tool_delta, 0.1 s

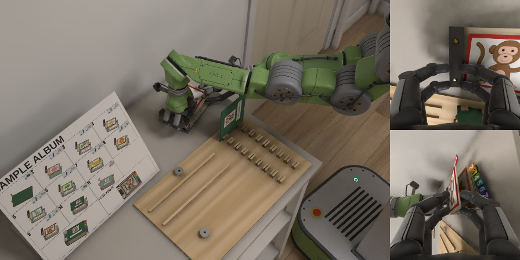R 20 1169 1019, -92 34 -17, 28 91 31, 18, tips 19 -17 146, 18 18 147, -18 16 146, -18 -17 146. L -61 1197 924, 1 100 -1, 52 1 86, 16, tips 18 16 130, 18 -16 130, -18 -16 130, -18 16 130. Base. Camera 1236, -1 80 59, 100 1 0

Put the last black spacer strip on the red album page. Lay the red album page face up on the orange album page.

R501507489489501500499t500500500i500500500m500500500r500500500 L500500503500500500485t500496498i500508496m500508496r500492496 B500500500
